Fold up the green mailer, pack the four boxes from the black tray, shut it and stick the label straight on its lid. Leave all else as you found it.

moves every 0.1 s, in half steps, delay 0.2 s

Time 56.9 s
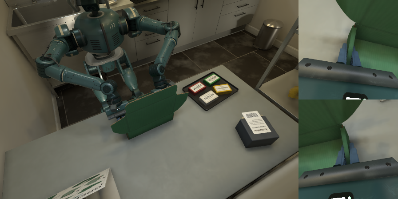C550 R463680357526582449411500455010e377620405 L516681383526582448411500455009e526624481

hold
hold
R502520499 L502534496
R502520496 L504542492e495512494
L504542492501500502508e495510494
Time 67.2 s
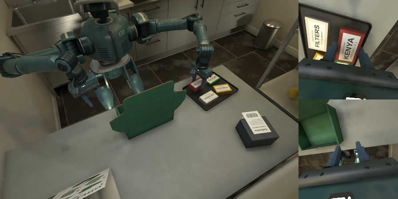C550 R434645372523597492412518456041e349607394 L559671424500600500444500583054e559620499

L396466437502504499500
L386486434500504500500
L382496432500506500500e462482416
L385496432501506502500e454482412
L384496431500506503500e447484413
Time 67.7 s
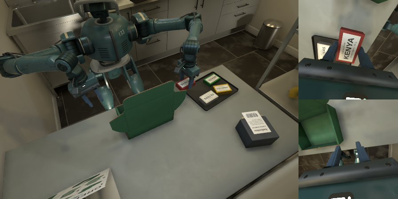C550 R434645372523597492412517456041e349607394 L533662409501600500448500585054e552614480

L384496431498504501500
L385496432500504500500
L385494432500506500500
L384494431498506501500
L384496431498506501500
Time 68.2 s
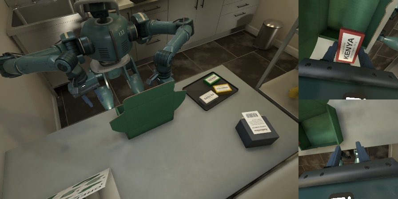C550 R434645372523597492412517456041e349607394 L500660389500600501452499588054e535611457

L385500432
L393510437500504500500
L422550453
L456592473497502500500
L487600489
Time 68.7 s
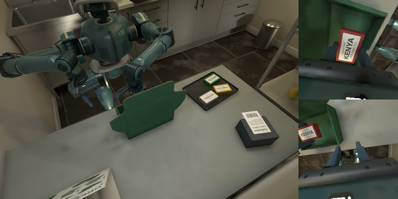C550 R434645372523597492412518456041e349607394 L474667374500600501455499589054e509614440

L498582497498502501500
L502560499
L501542502
L503522500
hold
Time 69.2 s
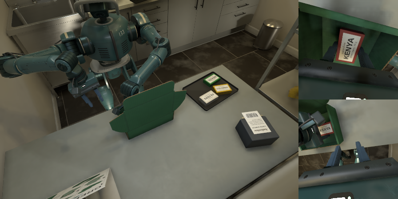C550 R434645372523597492412518456041e349607394 L473684373500600500456500590054e509624438

hold
hold
L500500500500500500515
hold
hold
L500500500
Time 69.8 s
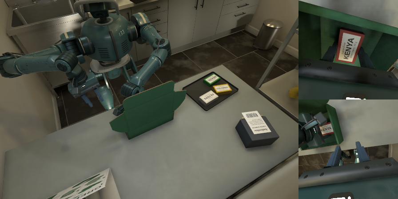C550 R434645372523597492412518456041e349607394 L473685373500600500456500590069e509624438

L500490500
L500470500
L500440500
L500410500
L523400511
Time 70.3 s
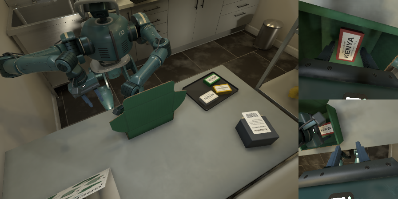C550 R434645372523597492412518456041e349607394 L473678373500600500456500590070e509621438

L564414530e553448533
L604446548e591462551
L624476559e607480566
L632492563
L636498565
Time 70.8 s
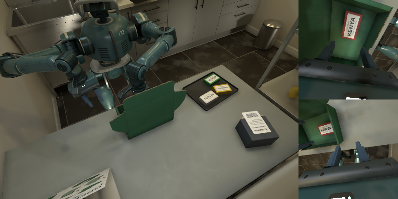C550 R434645372523597492412518456041e349607394 L488660380500600500456500590070e525611449

L634498566
L636498565
L638500561502498499500
L637502554
L641508542502496499500e536510560
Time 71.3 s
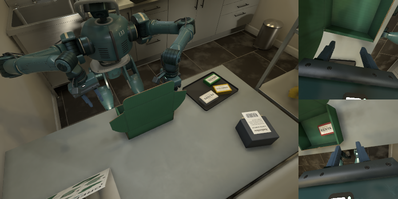C550 R434645372523597492412518456041e349607394 L524660397499600500456500590070e547613471

L644516529502492499500e524512544
L647522515499488498500e515518521
L647528505499488498500e504522499
L614524501502490499500e494512482
L556512499e493508487
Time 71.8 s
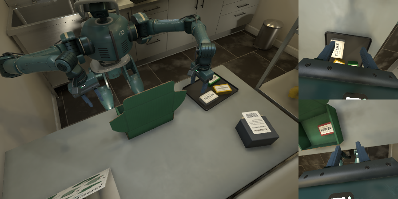C550 R434645372523597492412518456041e349607394 L565664406499600500449500586070e553617480

Le496502495
L498500497499500498500
hold
hold
hold
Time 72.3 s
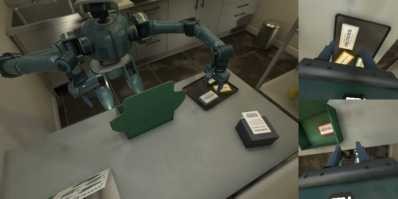C550 R434645372523597492412518456041e349607394 L572666406500600500447500585070e552618478

L499540498
L499576498
L500580500
L500558500
L500540500
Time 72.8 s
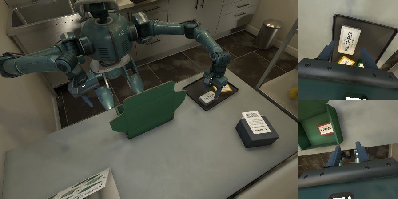C550 R435645372523597492412518456041e349607394 L572679406500600500447500585070e553623478

L500534500
L500518500
hold
hold
L500500500500500500497
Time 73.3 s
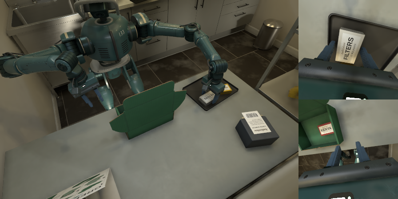C550 R434645372523597492412518456041e349607394 L572684406500600500447500585070e554626478

hold
L500500500500500500497
hold
L500500500500500500497
hold
L500500500500500500497
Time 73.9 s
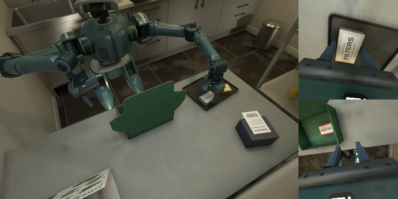C550 R434645372523597492412518456041e349607394 L572684406500600500447500585060e554626478

hold
L500500500500500500497
hold
L500498500500500500497
hold
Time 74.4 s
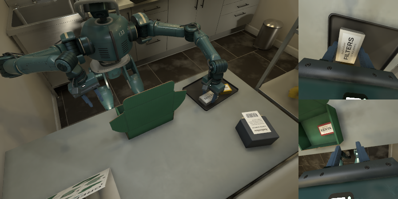C550 R434645372523597492412518456041e349607394 L572684406500600500447500585055e554626478

hold
hold
L499480498
L499456498
L493422500
L480400502500502500500
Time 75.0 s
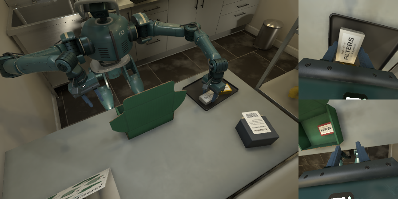C550 R434645372523597492412518456041e349607394 L572678406500600500447500585054e554624478

L437408501500506500500
L394436497500510500500
L369464493500510500500e494472502
L360480487500510500500e486476481
L361492474501508502500e476482463
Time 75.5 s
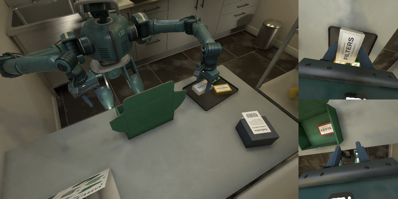C550 R434645372523597492412518456041e349607394 L549660405500600499453501588054e553615480

L363496460
L364498448501502502500
L368500443
L371502440
L375510439
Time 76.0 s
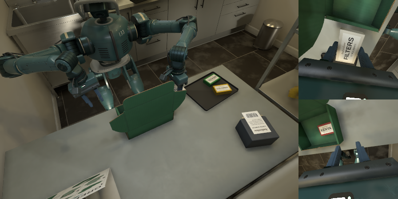C550 R434645372523597492412517456041e349607394 L514659393500600501455500590054e542611464

L402548452
L436588470
L473602487e490542480
L492588496e501536492
L500566500e506530498
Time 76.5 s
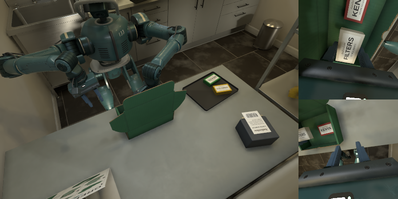C550 R434645372523597492412518456041e349607394 L496674384500600501455499589054e529618450

L503548500e504522499
L502524499
hold
hold
L500500500500500500515
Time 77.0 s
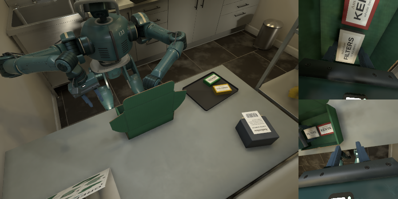C550 R434645372523597492412518456041e349607394 L496685384500600500455500590055e530622449

hold
hold
hold
hold
hold
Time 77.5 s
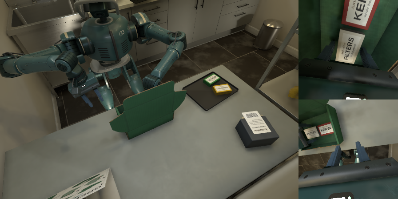C550 R434645372523597492412518456041e349607394 L495685384500600500455500590070e530622449

L500490500
L500470500
L500440500
L501408502
L523400511
L564416530
L601444548
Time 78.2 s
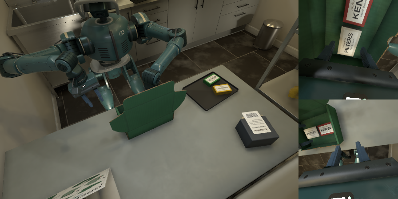C550 R434645372523597492412518456041e349607394 L496670384500600500456500590070e530614451

L624474559500500500500
L632492563500502500500
L637500564e564506585
L638502558500506500500e551506581
L639504553502510499500
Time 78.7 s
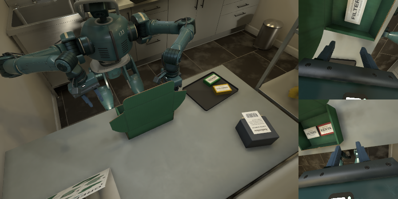C550 R434645372523597492412518456041e349607394 L528660400500600500456500590070e548613471

L641508549502514499500
L642514546502518499500
L644516542500520500500
L643516538499522498500
L643516538499524498500
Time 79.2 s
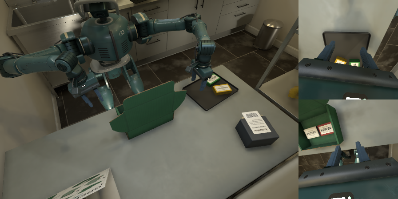C550 R434645372523597492412518456041e349607394 L565663413499600500469500595070e556617486

L643516538500526497500
L611514528502520499500
L555508512
L513502501
hold
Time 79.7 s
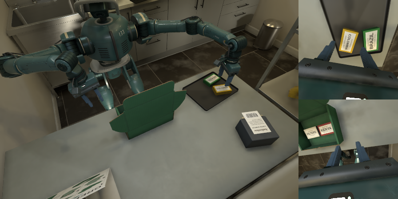C550 R435645372523597492412518456041e349607394 L595666421499600500485500599070e555620484

L499500498499500498500
hold
hold
L499538498
L499576498
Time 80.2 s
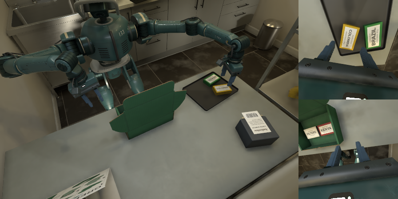C550 R434645372523597492412518456041e349607394 L595666421500600500485500599070e556620484

L501582502
L500558500
L499542498
L500532500
L500518500e500500503
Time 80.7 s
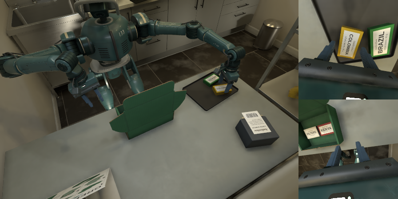C550 R434645372523597492412518456041e349607394 L595683421500600500486500599070e557627485

L500506500
hold
L500500500500500500497
hold
L500500500500500500497
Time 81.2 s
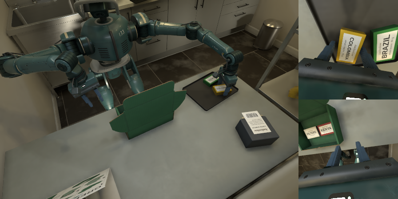C550 R434645372523597492412518456041e349607394 L595685421500600500485500599070e557627486

hold
L500500500500500500497
hold
L500500500500500500497
hold
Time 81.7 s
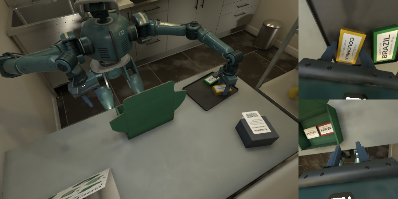C550 R434645372523597492412518456041e349607394 L595685421500600500485500599061e557627486

L500500500500500500497
hold
L500500500500500500497
hold
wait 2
L500482500
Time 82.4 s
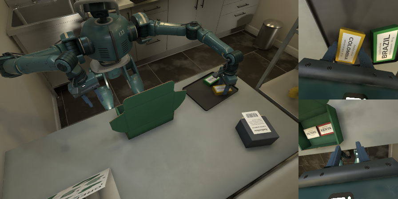C550 R434645372523597492412518456041e349607394 L595685421500600500485500599055e557627486

L500458500
L496426498
L488408497500498500500
L451412486500492500500
L412432477500486500500
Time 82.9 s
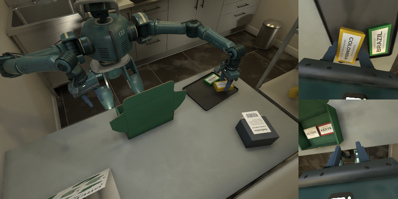C550 R434645372523597492412518456041e349607394 L594672421500600499485501599055e556622485

L386460469500482500500
L375480467501478502500
L369492466501478502500e493486490
L368492464500480500500e488480479
L369492461498482501500
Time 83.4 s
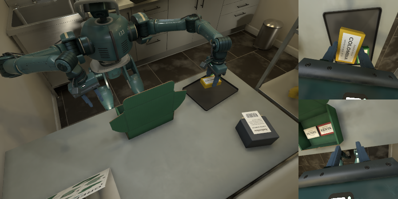C550 R434645372523597492412518456041e349607394 L566661413500600500469500595055e556617486

L372494459500484503500
L374496455501486502500
L375498449501490502500
L378498447
L379498444
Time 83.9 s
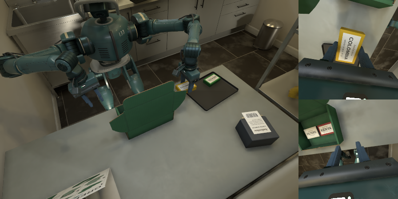C550 R434645372523597492412518456041e349607394 L532660401500600500457500590055e549613473

L379498444e437486427
L381504445e431490429
L398530450e437506437
L419560460
L456574477
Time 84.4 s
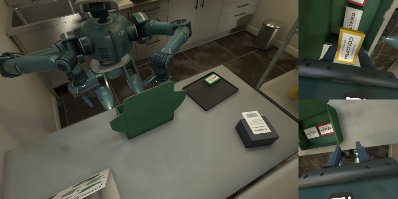C550 R434645372523597492412518456041e349607394 L499663386500600500456500590055e532611454

L485570493
L500556500
L503542500
L502522499
hold
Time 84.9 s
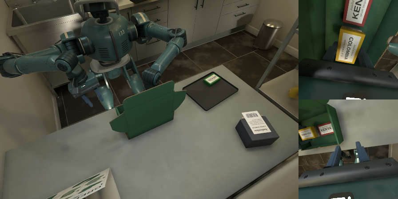C550 R434645372523597492412518456041e349607394 L496678384500600500456500590055e530619450

hold
hold
L500500500500498500515
hold
L500500500500500500500
hold
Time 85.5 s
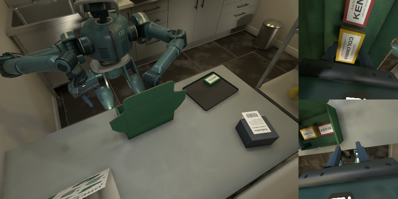C550 R434645372523597492412518456041e349607394 L496679384500600500456500590065e530620450

L500490500
L500472500
L504444502
L509416506
L537416518
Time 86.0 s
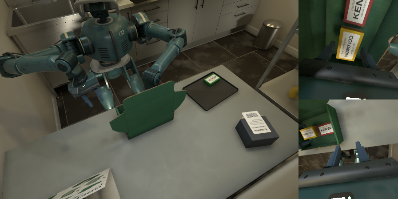C550 R434645372523597492412518456041e349607394 L496671384500600500456500590070e530617450

L581442540
L615474558
L630488564
L628498565e566502585
L627500567500498500500
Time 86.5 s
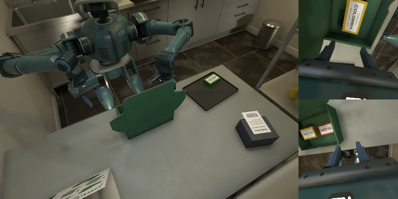C550 R435645372523597492412518456041e349607394 L518660395500600500456500590070e543612465

L625502571500496500500
L624506576502494499500
L620510581502494499500
L614512583502492499500
L614516586502490499500
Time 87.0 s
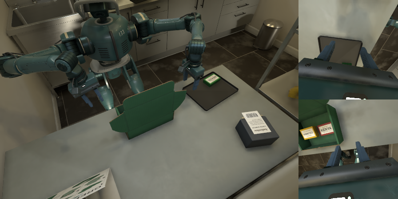C550 R434645372523597492412518456041e349607394 L550661414499600500453500588070e556616488

L615516588500488500500e518516583
L613516589500488500500e512514578
L612514587502488499500e506514567
L589512569502490499500
L545506534
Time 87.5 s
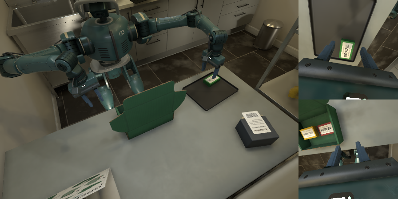C550 R434645372523597492412518456041e349607394 L580665437499600500444500583070e560620509

hold
L499500498
hold
L500522500
L497560500
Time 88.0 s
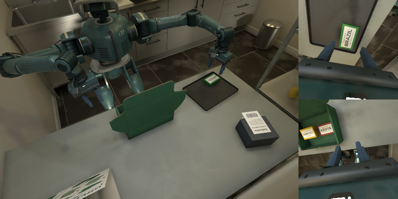C550 R434645372523597492412518456041e349607394 L585666442500600500442500582070e561621512

L497578500
L499570498
L499550498
L500538500
L501524502
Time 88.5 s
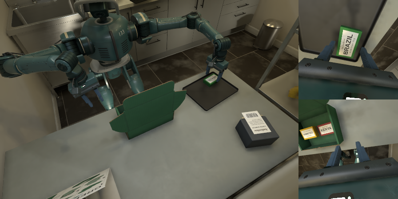C550 R434645372523597492412518456041e349607394 L585681442500600500442500582070e561626513

L500510500
L500502500
hold
L500500500500500500497
hold
L500500500500500500497
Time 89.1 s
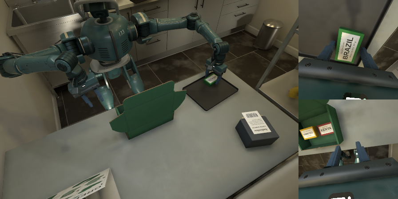C550 R434645372523597492412518456041e349607394 L585685442500600500442500582067e561627513

hold
L500500500500500500497
hold
L500500500500500500497
hold
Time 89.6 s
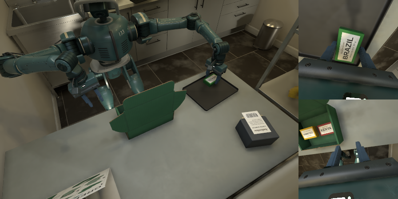C550 R434645372523597492412518456041e349607394 L585685442500600500442500582061e561627513

L500500500500500500497
hold
L500500500500500500497
hold
hold
hold
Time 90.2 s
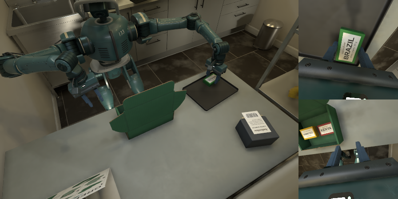C550 R434645372523597492412518456041e349607394 L585685442500600500442500582055e561627513

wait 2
L500480500
L500454500
L495420496
L483400487500502500500
L452412461500506500500e495466469
L418438434500508500500e493464449
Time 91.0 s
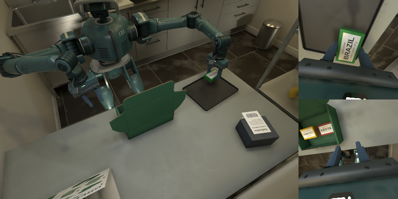C550 R434645372523597492412518456041e349607394 L584670441500600500443500582055e561623512

L396468417502510499500e489470434
L388484413500510500500e486476426
L388492413500510500500
L386492414500510500500
L383492416501510502500
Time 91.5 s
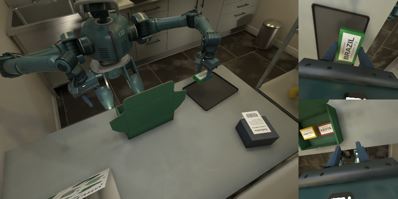C550 R434645372523597492412517456041e349607394 L555660418501600500451500587055e558616494

L381494420498508501500
L379496424498506501500
L377498428e448482417
L372498432
L374498438
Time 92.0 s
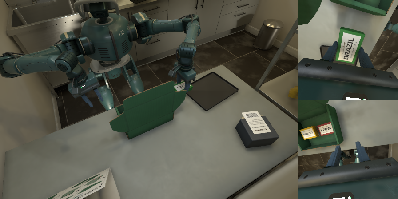C550 R435645372523597492412517456041e349607394 L527659399500600500455500590055e547612471

L372500439
L372500439
L370500436
L372504439
L383524444
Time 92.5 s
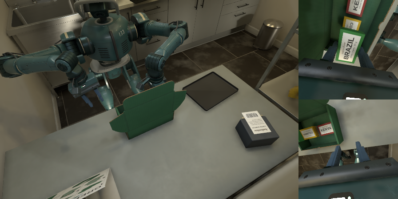C550 R434645372523597492412517456041e349607394 L493659383500600500455500589055e526611450

L402548452
L442570470
L480578490
L502566499
L504548499
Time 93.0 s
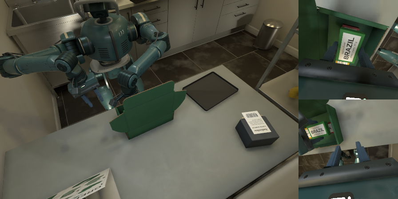C550 R434645372523597492412518456041e349607394 L473672373500600500455500589055e508618439

L502524499
hold
hold
hold
L500500500500500500515
hold
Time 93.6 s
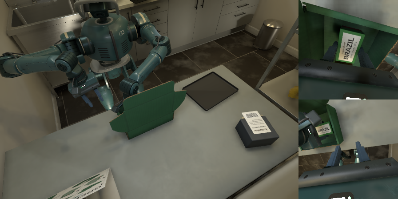C550 R434645372523597492412518456041e349607394 L473679373500600500455500589055e509621438

hold
hold
L500496500
L500482500
L500464500
